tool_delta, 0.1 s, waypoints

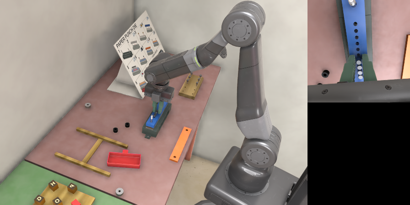R 75 831 930, 0 100 0, 93 0 -37, 13. Base. Camera 908, 5 65 76, 100 -7 0

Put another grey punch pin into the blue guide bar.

R500500501500500500510 B500500500
